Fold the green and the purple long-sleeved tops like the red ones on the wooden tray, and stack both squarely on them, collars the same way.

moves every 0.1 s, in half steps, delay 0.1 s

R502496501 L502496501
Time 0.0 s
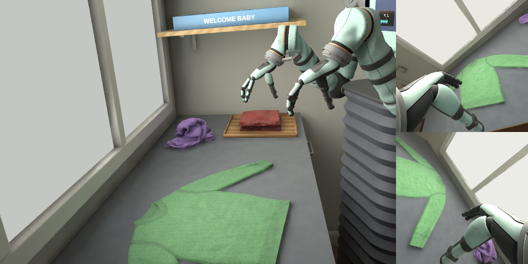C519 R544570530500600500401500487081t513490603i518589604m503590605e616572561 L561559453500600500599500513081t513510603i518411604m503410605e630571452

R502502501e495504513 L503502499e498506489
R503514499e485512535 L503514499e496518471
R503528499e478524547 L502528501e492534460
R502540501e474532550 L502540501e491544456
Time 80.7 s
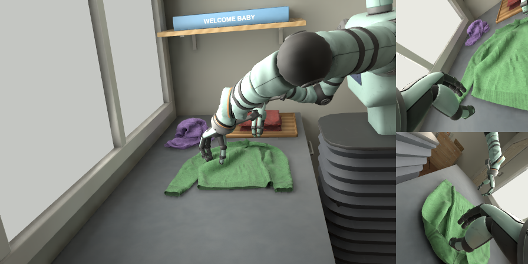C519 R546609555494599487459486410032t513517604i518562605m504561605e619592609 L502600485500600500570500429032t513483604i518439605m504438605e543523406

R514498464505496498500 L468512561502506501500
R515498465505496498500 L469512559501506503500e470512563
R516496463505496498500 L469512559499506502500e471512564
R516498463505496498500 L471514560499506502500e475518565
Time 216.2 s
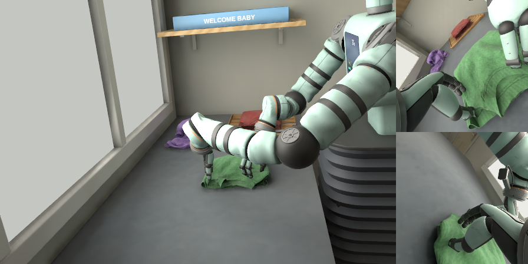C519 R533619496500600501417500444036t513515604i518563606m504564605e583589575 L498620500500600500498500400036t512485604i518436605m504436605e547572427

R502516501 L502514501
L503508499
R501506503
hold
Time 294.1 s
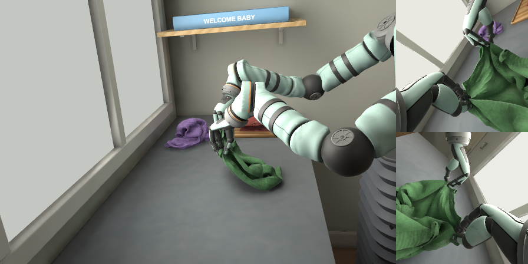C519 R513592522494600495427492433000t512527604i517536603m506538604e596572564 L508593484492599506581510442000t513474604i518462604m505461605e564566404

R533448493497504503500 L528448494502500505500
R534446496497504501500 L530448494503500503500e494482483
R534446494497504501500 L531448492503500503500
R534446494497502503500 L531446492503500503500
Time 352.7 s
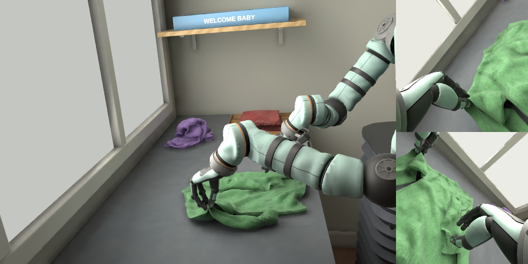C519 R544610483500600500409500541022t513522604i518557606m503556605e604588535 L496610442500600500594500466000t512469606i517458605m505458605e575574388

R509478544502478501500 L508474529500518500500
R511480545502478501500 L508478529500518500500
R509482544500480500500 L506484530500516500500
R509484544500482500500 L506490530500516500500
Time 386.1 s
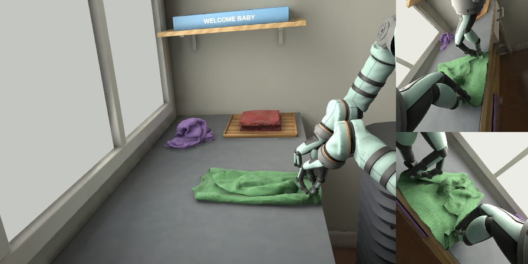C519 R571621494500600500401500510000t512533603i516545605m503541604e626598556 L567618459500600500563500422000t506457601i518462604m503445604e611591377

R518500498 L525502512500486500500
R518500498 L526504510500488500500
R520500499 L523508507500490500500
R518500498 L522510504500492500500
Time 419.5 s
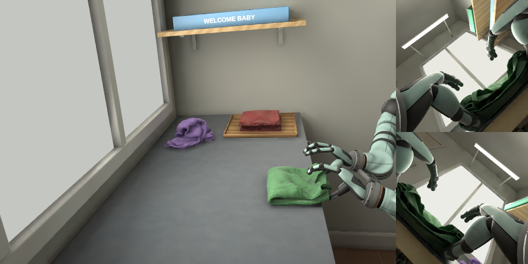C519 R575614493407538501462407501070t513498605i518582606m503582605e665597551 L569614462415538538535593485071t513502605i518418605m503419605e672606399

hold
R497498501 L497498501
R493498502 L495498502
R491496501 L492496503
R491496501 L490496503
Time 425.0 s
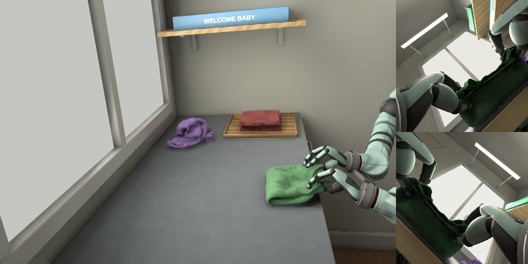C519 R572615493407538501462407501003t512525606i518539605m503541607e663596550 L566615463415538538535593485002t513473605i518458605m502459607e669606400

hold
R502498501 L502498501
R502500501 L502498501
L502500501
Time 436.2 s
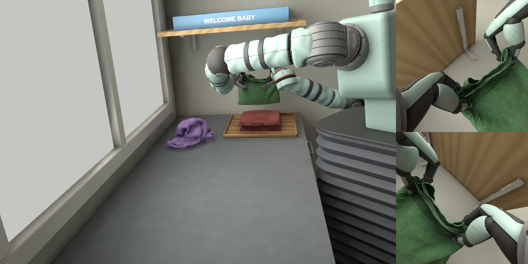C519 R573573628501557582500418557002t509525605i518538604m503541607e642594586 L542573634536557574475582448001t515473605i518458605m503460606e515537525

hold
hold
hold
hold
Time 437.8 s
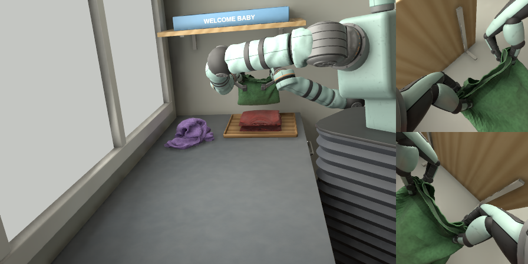C519 R572573629501558582500418558002t509525605i518538604m503541607e642594586 L541573635536557574475582448001t515473605i518458605m503460606e516537525

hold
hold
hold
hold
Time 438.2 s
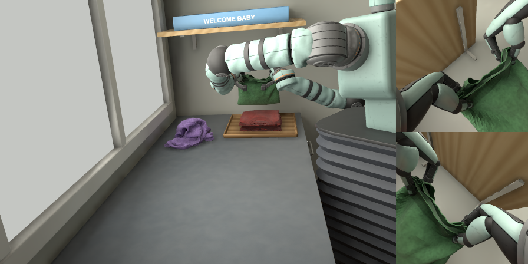C519 R572573629501558582500418558002t509525605i518538604m503541607e642594586 L542573635536557574475582448001t515473605i518458605m503460606e516537525

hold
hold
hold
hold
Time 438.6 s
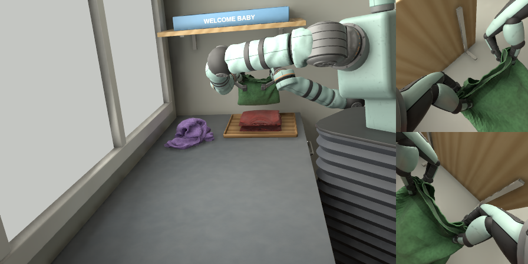C519 R572573629501558582500418558002t509525605i518538604m503541607e642594586 L542573635536557574475582448001t515473605i518458605m503460606e516537525

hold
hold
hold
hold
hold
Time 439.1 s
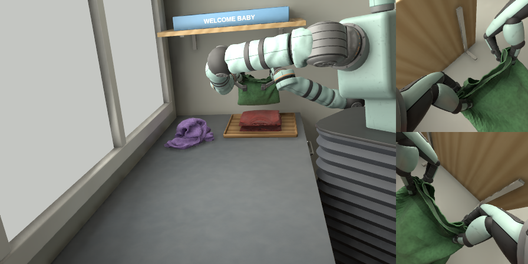C519 R572573629501558582500418558002t509525605i518538604m503541607e642594586 L542573635536557574475582448001t515473605i518458605m503460606e516537525

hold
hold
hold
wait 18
R504498501 L504496501
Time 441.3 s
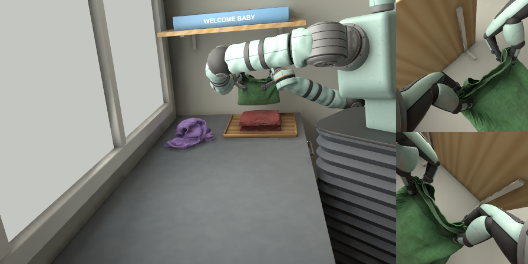C519 R572573629501558582500418558002t509525605i518538604m503541607e642594586 L542573635536557574475582448001t515473605i518458605m503460606e516537525

R505498504 L505498504
R507500509 L507500509
R510502514 L510502514
R510506519 L511504517
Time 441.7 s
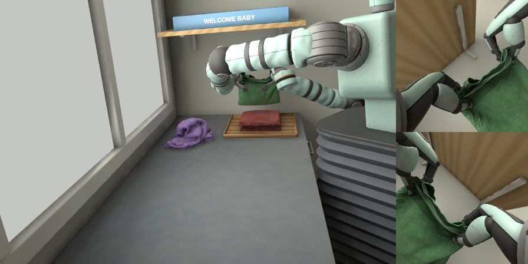C519 R573573630501558582500418558002t509525605i518538604m503541607e643594586 L542574636536557574475582448001t515473605i518458605m503460606e516538527

R510510519 L513508518
R508512518 L511512517
R507516515 L508514514
R507520511 L505520510
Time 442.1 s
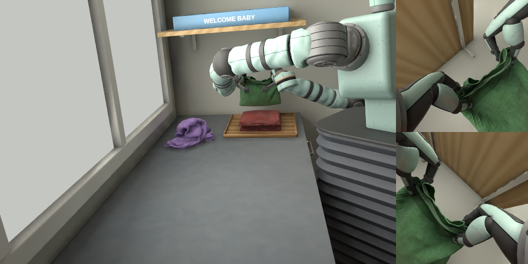C519 R574576635501558582500418558002t509525605i518538604m503541607e645594588 L544577641536557574475582448001t515473605i518458605m503460606e519540531

R504524506 L503524508
R503524499 L503524499
R501522492 L502522490
R498518482 L500516483
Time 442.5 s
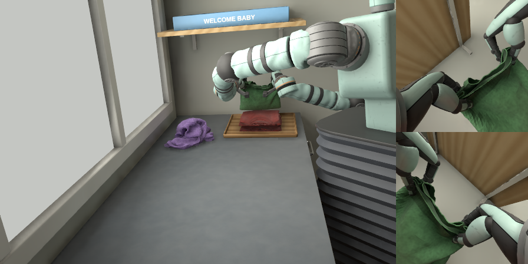C519 R575582636501558582500418558002t509525605i518538604m503541607e647596588 L544582642536557574475582448001t515473605i518458605m503460606e522544533

R498514478499502502500 L498512476499500502500
R497508473 L497510473
R496506471497500501500 L496506471497500501500
R495508473e493500489 L496508471
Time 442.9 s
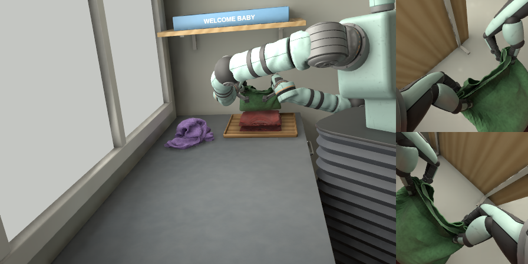C519 R574586631501558582501418558002t509525605i518538604m503541607e647597584 L543586637535558573475581448001t515473605i518458605m503460606e520546530

R497510475498500499500 L497510473497500501500
R498512478496500499500 L498512476
R498514476e497502492 L498514478
R498516478497500501500e496498500 L498516478497502501500
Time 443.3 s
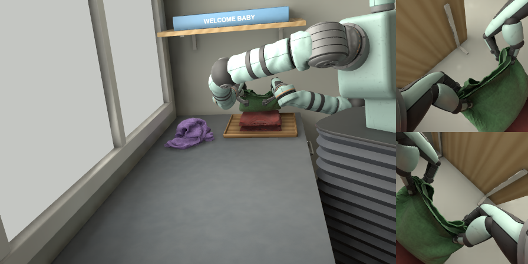C519 R573589625501560580501420560002t509525605i518538604m503541607e646597581 L542589631535559573474581447001t515473605i518458605m503460606e517546525

R497516480e495498502 L498516478
R499516480e495498502 L500516478
R499518480498500499500e497498503 L501516481499500502500
R500518483e496498500 L500516483
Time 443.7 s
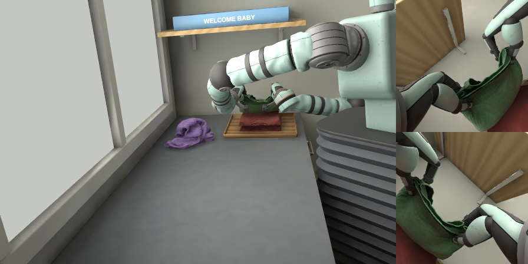C519 R572593621501560580501420560002t509525605i518538604m503541607e645597581 L541594627535560572474580446001t515473605i518458605m503460606e516548522

R499518485497500501500e497498497 L499516485497500501500
R501516487e497498497 L499516487
R500512489497500501500e496498500 L500512489
R500508494e497498503 L503506493
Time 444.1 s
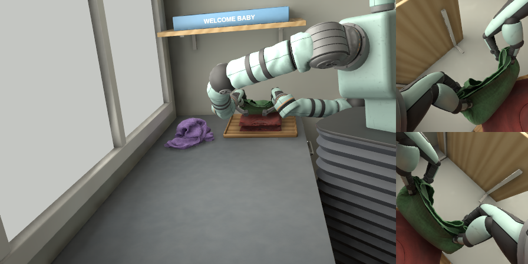C519 R571598618501561579501421561002t509525605i518538604m503541607e645597580 L541598623535561571473579445001t515473605i518458605m503460606e516550520

R501502496498500499500e498498506 L501502496
hold
hold
hold
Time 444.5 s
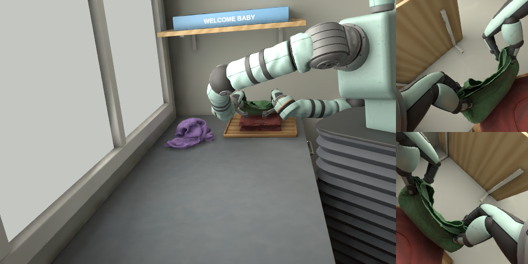C519 R571599617501562579501421562002t509525605i518538604m503541607e644597581 L540599623535561571473579445001t515473605i518458605m503460606e516551519

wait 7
R503500499 L503500497
R504504495 L504504495
R505508491 L504508491
R504512489e500500500 L504510489499500502500
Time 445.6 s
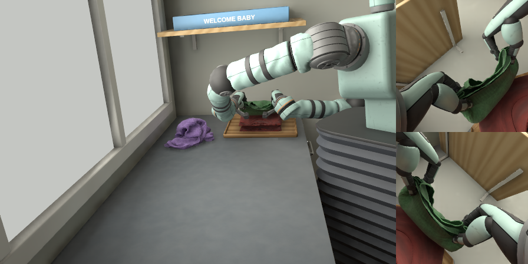C519 R571600616501562579501421562002t509525605i518538604m503541607e645597581 L541600622535561571473579445001t515473605i518458605m503460606e516551519

R504514489e499498502 L504512489497500501500
R504514489497500501500e498498499 L504514489
R504514489e499500497 L502514488
R502514490e496500499 L502514488499500502500
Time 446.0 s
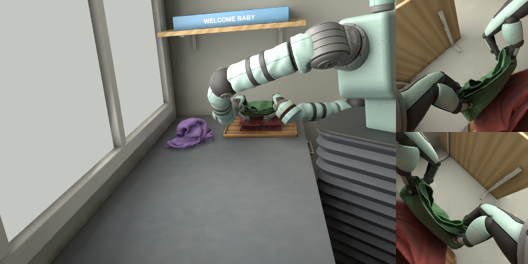C519 R572603614501562578501422562002t509525605i518538604m503541607e645597580 L541603620534562570473578444001t515473605i518458605m503460606e516553518

R500514489497500501500e494498498 L502514490497500501500
R500514489496500500500e494498498 L502512490497500501500
R502514490e494498498 L502514490
R501512492e494498498 L500514489497500501500
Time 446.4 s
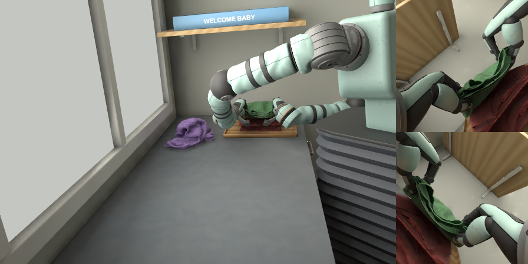C519 R571607612501564577501423564002t509525605i518538604m503541607e644597579 L541607618534563570472577443001t515473605i518458605m503460606e516554517

R500510494498500499500e496498500 L501508492
R502506494e495498502 L502504494
hold
L503498499
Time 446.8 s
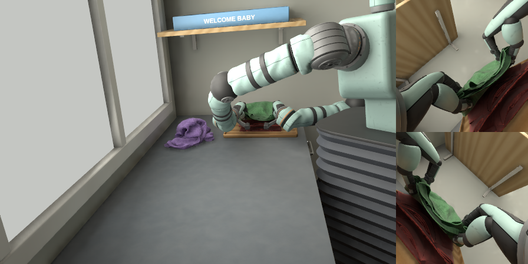C519 R571610610501564577501423564003t509524605i518538604m503541607e644597579 L540610616534564569472577442001t515473605i518458605m503460606e516555516

hold
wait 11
R503500499 L503500499
R503502499e495496507 L503502499
R502504501e494494511 L503502499
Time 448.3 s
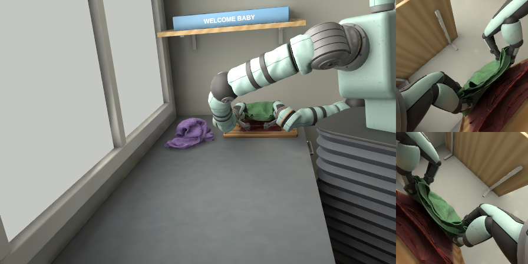C519 R571610610501564577501423564003t509524605i518538604m503541607e644597579 L540610616534564569472577442001t515473605i518458605m503460606e516555516

R502504501e495496507 L502502501
hold
L503498499
hold
hold
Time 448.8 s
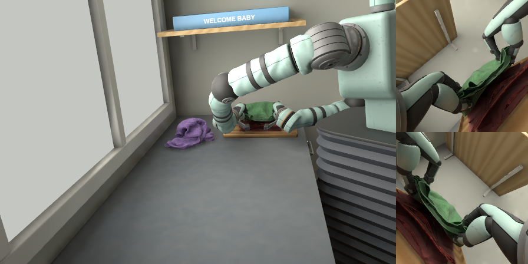C519 R571611610501564577501423564003t509524605i518538604m503541607e643596581 L540611616534564569472577442001t515473605i518458605m503460606e517556517

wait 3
Rt506532487i498487493m501490493 Lt501472488i498517492m502509495
Rt505519494i499499499m500501497 Lt499485494i499504497m501498498
Rt504501498i500517502m500514499 Lt498501498i500488500m501486500
Rt503493499i500521501m501517499 Lt498509499i500482500m501483500
Rt503490499i500520499m501516499 Lt498512500i500482499m501484499
Rt501491500i500512499 Lm501488499
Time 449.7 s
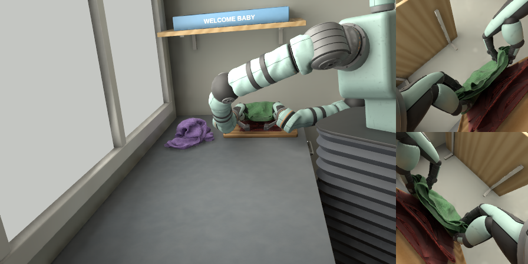C519 R571611610501564577501423564013t512526604i518551606m503552605e643596581 L540611616534564569472577442012t513474604i518449605m503449606e517556517

Ri500504500m500504500 Li500496500m500494499
Lt500504500i500501500m500498500
Rt500497501
Ri500499500m500499500 Li500501500
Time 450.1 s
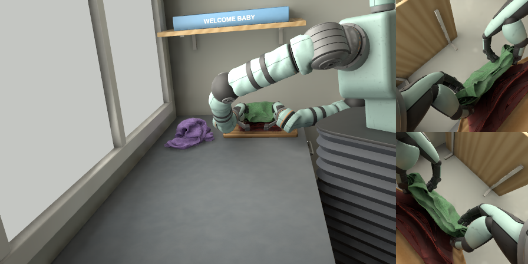C519 R571611610501564577501423564031t513518604i518562605m504561605e643596581 L540611616534564569472577442031t513483604i518439605m503439605e517556517

hold
hold
hold
Rt501500500 Lt500501500
hold
Lt500500501
hold
Rt499500500
Rt499501500
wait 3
R501498496 L501498496
R501498492 L501498492
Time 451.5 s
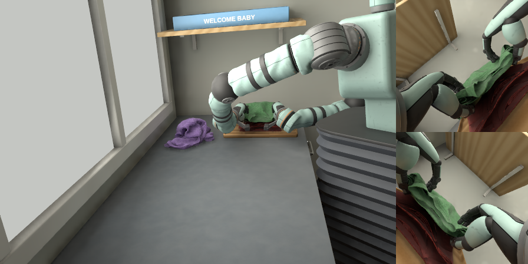C519 R571611610501564577501423564030t512518605i518561605m504560605e643596581 L540611616534564569472577442031t513482605i518439605m503439605e517556517

R501496485e493496502 L499496487
R501496481e491496501 L496496481t500500499
R500496478e492498493 L497496480
R500496477e493500489 L498496478
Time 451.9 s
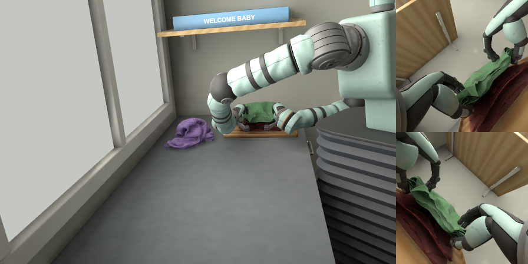C519 R571611607501564577501423564030t512518605i518561605m504560605e642596580 L539611613534564569472577442030t513482605i518439605m503439605e516556514

R502496477e495500492 L496496477
R503496475500498500500e496500494 L494496476
R503494475500494500500 L493494478
R502492477500494500500 L495492479
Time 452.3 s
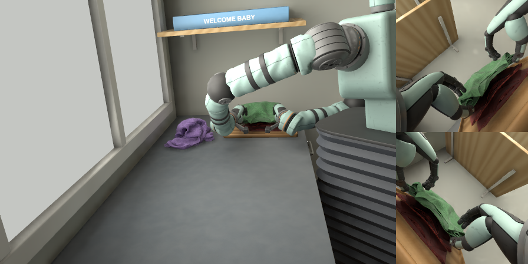C519 R570611602500564577500423564030t512518605i518561605m504560605e641596578 L538611608534564569472577442031t513482604i518439605m503439605e514555510

R503492480500494500500 L495490479
R503490482499494502500 L494488483
R502486484497492501500 L493486485499500502500
R504482484498492499500 L495482485497500501500e492478493
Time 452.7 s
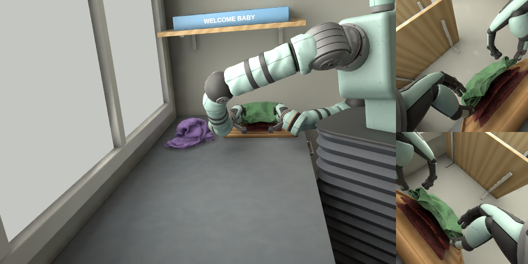C519 R570609597496565576497424565030t512518605i518561605m504560605e642597577 L536609604533564569472577442031t513482604i518439605m503439605e512553506

R505480487498492499500 L497478486497500501500
R504480491496492500500 L498480489497500503500
R502484494 L498484493
R501488496498496499500 L500488496497500501500
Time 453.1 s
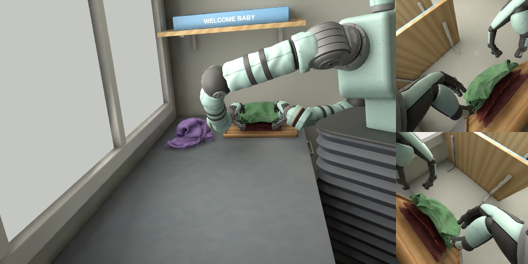C519 R571605595492567574493425566030t512518605i518561605m504560605e644597579 L534606601532566568471575440031t513482604i518439605m503439605e510548503

L499492497
hold
hold
R503496499t500499500i500501500m500501500 L503494497t500504500i500496500m500496500
R503492497497498501500 L500490494497496501500t500507500i500493500m500494500
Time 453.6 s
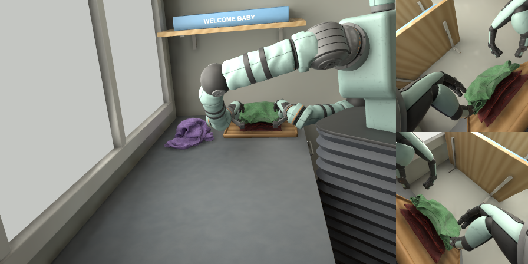C519 R570605594491567574491426567030t512518605i518561605m504560605e644597579 L534605601532567567471574440031t513482604i518439605m503439605e509547502

R503488497496496500500 L496484488492492503500m500494500
R503484497494494500500 L490476481490488505500
R501480496490494498500 L485470477487484506500
R502478494488492498500e503502503 L480468473483482506500
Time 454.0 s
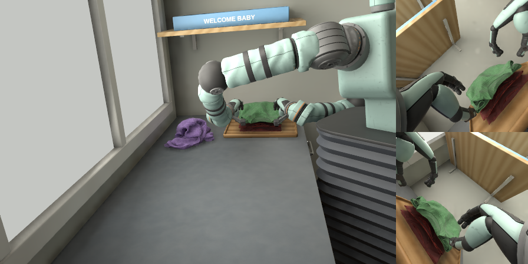C519 R570603594489569571489428569031t512518605i518562605m504561605e645597580 L532602598527571565473571434043t513488604i518433605m503433605e508543497

R504476495488490498500 L476466472481480506500
R504476495486490497500 L476468474483478506500
R502476494486488497500 L478474474483480504500
R502478494486488497500 L478478474481482504500
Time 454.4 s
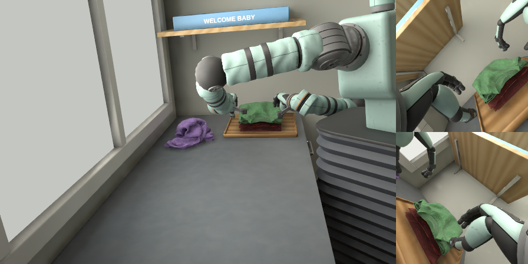C519 R570599592486577563483436575032t512518605i518562605m504561605e646597581 L526596592514580558481560422044t513489604i518432605m503432605e507540485

R503480497486488497500 L469482473481478504500
R503480497486488497500 L458484471481474504500
R503480497484488496500 L457486473482474502500
R504482495485488494500 L456488475482476502500
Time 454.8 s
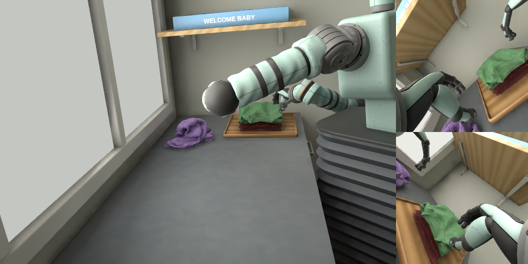C519 R570595591482583552474445579032t512518605i518562605m504561605e646597584 L519593585504588547494547412044t513489604i518432605m503432605e511554473

R504482495485486494500 L452488473480476501500
R504482495485486494500 L449490472481476499500
R505484498486486492500 L447490476484476498500
R505484498484486492500 L446492479482476497500
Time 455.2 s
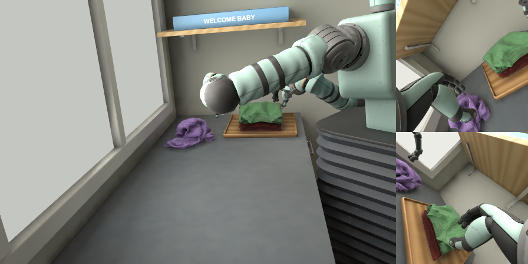C519 R571591590482590540463456582032t512518605i518562605m504561605e646597584 L507591579497594534511534407044t513489604i518432605m503432605e511550469

R505484498484484492500 L447492486482476497500
R504484500484484492500e495496507 L448494491484476498500
R504486500484484492500 L449496500486476497500
R504486500485482490500 L448500506488478498500
